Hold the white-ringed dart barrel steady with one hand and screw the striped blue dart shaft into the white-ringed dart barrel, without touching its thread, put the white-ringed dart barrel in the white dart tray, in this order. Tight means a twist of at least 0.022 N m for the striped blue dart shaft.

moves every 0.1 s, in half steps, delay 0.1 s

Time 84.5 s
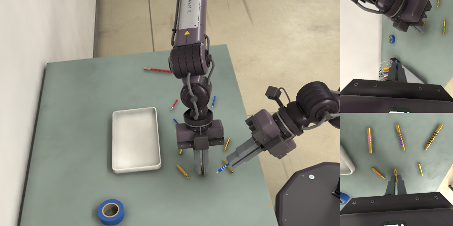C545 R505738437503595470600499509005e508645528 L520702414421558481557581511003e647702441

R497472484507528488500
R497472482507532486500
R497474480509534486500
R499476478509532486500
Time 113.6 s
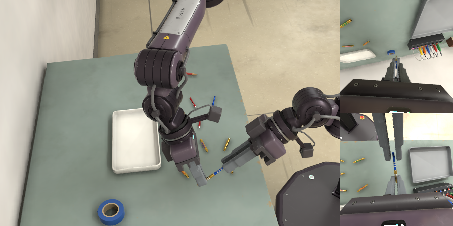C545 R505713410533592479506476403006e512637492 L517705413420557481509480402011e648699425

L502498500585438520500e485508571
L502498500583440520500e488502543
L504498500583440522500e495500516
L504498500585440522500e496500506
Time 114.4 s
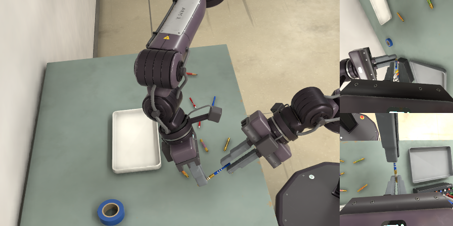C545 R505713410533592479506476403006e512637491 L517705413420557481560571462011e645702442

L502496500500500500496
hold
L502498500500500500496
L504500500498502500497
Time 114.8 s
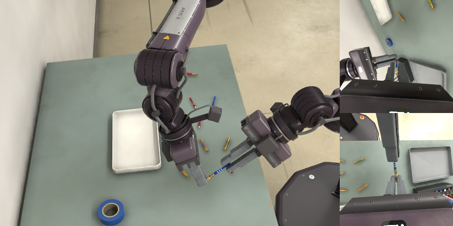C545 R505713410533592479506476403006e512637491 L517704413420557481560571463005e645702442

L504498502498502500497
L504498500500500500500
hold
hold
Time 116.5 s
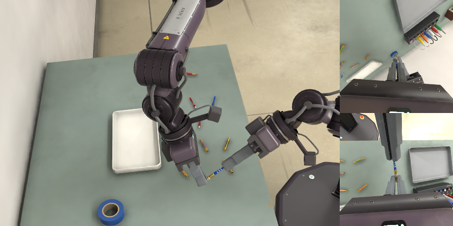C545 R505713410533592479506476403006e512637492 L517705413420557481471435430003e646681397

L502498502415562480500
L502498502415560480500
L502498502415560480500
L502498500415562480500
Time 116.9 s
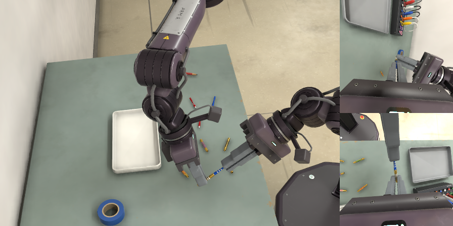C545 R505713410533592479506476403006e512637492 L517705413420557481441419503003e642665387

L504498500415562480500
L504498500415562480500
L502498502413562480500e466418496
L502498502413560482500
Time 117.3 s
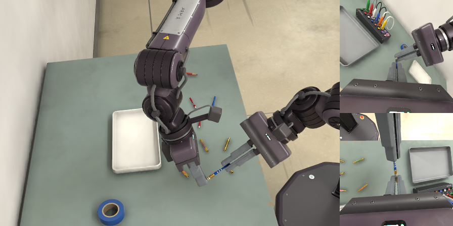C545 R505713410533592479506476403006e512637492 L517705413420557481451456575003e636648382

L502498502415560480500
L502498502415562480500
L502498500415562480500
L504498500415560480500
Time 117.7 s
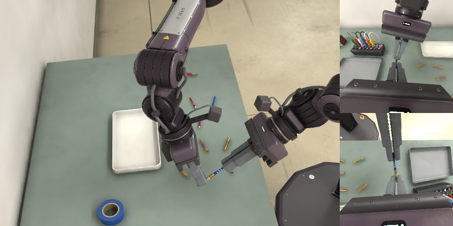C545 R505713410533592479506476403006e512637492 L516705413420557481492522597003e629630384

L504498502415560480500
L502498500413562480500e466444538
L502498500413562480500e481472523
L504498500415560480500e491486512
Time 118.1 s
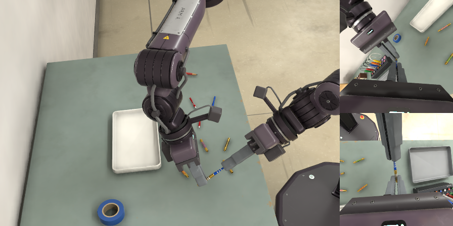C545 R505713410533592479506476403006e512637492 L517705413420557481539574555003e621614391

L504498500415560480500
L502498500413562480500e464450554
L502498504417560480500
L502498502423554482510
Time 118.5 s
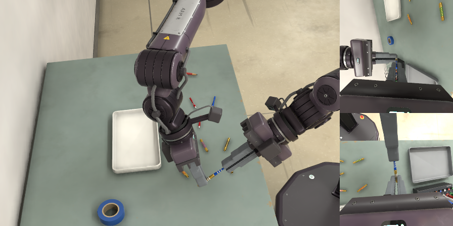C545 R505713410533592479506476403006e512637492 L517705413420557481560577477003e616606399

L502498500443538487509
L504498500476516495500
hold
hold
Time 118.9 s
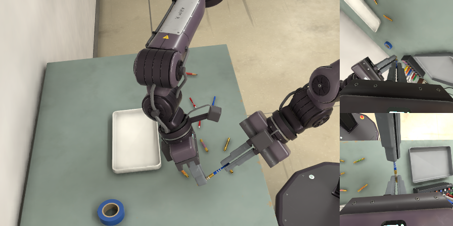C545 R505713410533592479506476403006e512637492 L516705413420557481553552433003e611599409

hold
hold
L502498502522484505500
L502500500559458513500
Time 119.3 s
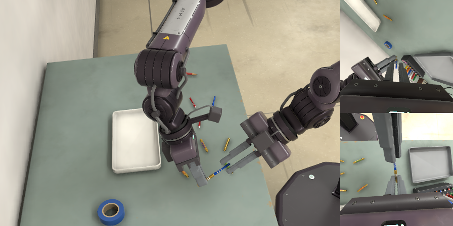C545 R505713410533592479506476403006e512637492 L517705413420557481553552433012e611599409

L502500498581442518500
L502500498585440520500
L500500500585440522500
L500500500585438522500
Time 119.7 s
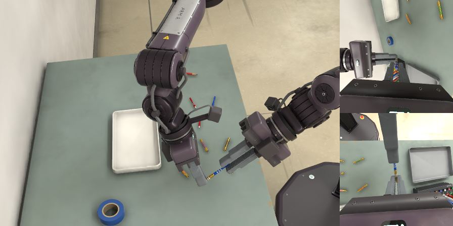C545 R505713410533592479506476403006e512637492 L516705413420557481559580494012e618610396

L500498502585438520500
L500498500585440520500
L502500500585440522500
L502500500585440522500
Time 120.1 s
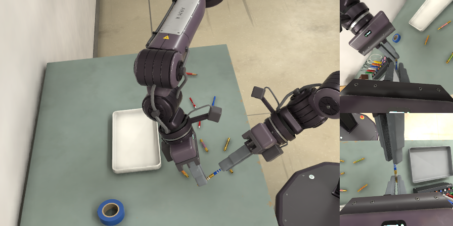C545 R505713410533592479506476403006e512637492 L516705413420557481531566568012e626626386

L500500502585440520500
L500500500585440520500
L500500500585440522500
L502500500583438522500
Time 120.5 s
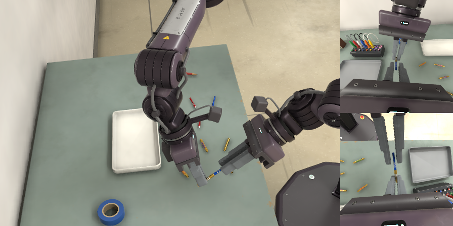C545 R505713410533592479506476403006e512637492 L515706413420557481483509598012e633644383

L502500502585438520500
L500498500585440520500
L500498498585440520500
L500500500585440522500
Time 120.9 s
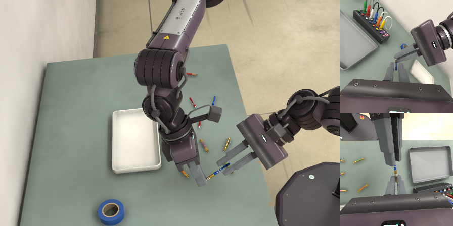C545 R505713410533592479506476403006e512637492 L515706413420557481446446564012e639662386

L500500502583438522500
L502500500583438520500
L502498500585440520500
L500498500585440522500
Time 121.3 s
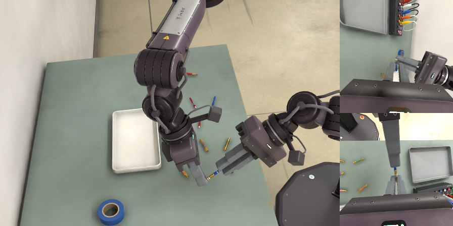C545 R505713410533592479506476403006e512637492 L514706412420557480442419499012e644678396

L500500502585440522500
L500500500583440520500
L502500500561456515500
L502498500526480507500
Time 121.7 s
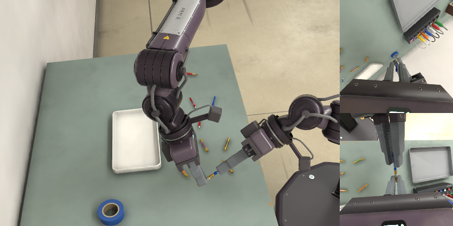C545 R505713410533592479506476403006e512637492 L514706412420557481478443421012e646692411

hold
hold
L504498502498502500495
L504498502
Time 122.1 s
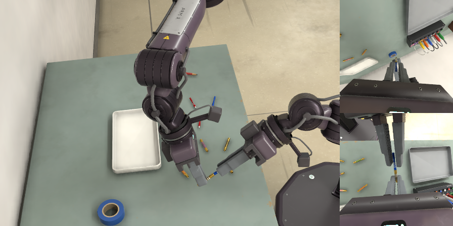C545 R505713410533592479506476403006e512637492 L514707412420557481487453413012e646694414

L502498502500500500495
hold
L502498500500500500497
hold
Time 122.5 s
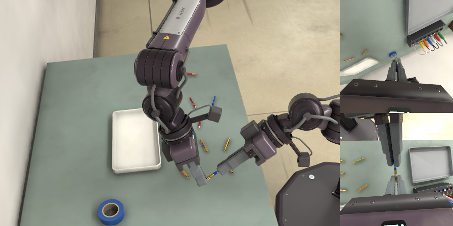C545 R505713410533592479506476403006e512637492 L514707412420557481487452413004e646694414

hold
hold
hold
L502498502478516495500
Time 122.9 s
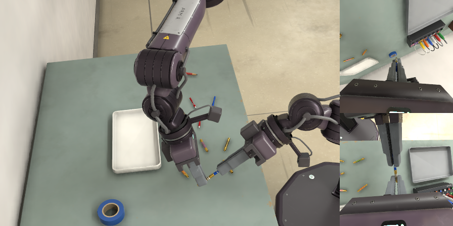C545 R505713410533592479506476403006e512637492 L514707412420557481487452413003e646694414

L502498502443540489500
L502498500423556484500
L502498500417558482500
L504498500417558480500
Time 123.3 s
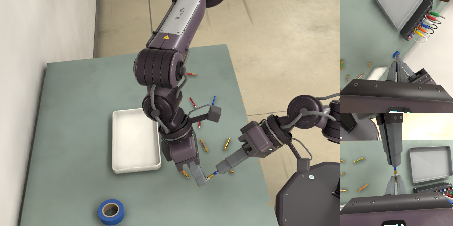C545 R505713410533592479506476403006e512637492 L514707412420557481462428442003e645687404

L504498502419560480500
L502498502419560482500
L502498502419558482500
L502498502417558482500
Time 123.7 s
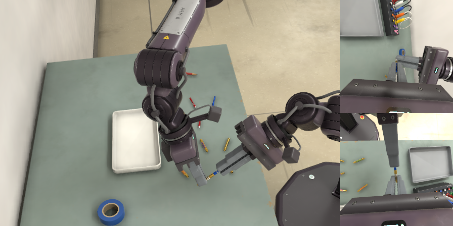C545 R505713410533592479506476403006e512637492 L514707412420557481440425527003e642673392

L502498500417558482500
L504498500419558480500
L504498502419558480500
L502498502419560482500
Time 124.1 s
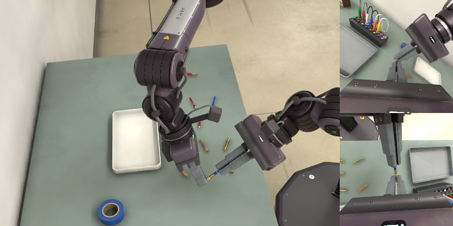C545 R505713410533592479506476403006e512637492 L514707412420557480458471586003e637657385

L502498502417560480500e468422496
L502498502417558480500
L502498502419558482500
L504498500419558482500
